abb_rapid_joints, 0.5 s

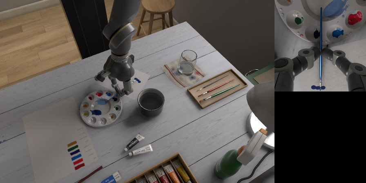R joints -32 56 -39 119 61 29 98, 520 -54 27, 5 -13 -99, -96 -29 -1, 0, tips 0 -11 175, 30 113 166, 0 12 177, -30 113 166. Torso joints 798. Camera 965 -186 692, -51 24 -83, 46 89 -2
MoveAbsJ [-32.1,56.3,-38.7,118.7,61.4,29.2,98.1], vmax, fine, tool0;
g_MoveTo 0.0;
Set_thumb [0.0,-11.1,175.4];
Set_index [30.3,113.4,166.4];
Set_middle [0.0,11.9,177.4];
Set_ring [-30.3,113.4,166.3];
Set_torso [798.0];

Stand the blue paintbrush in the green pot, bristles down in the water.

MoveAbsJ [-36.2,52.3,-44.2,120.5,54.3,33.7,101.6], vmax, fine, tool0;
Set_thumb [0.0,-3.2,172.0];
Set_index [30.3,100.0,174.3];
Set_middle [0.0,0.0,172.1];
Set_ring [-30.3,100.8,173.5];
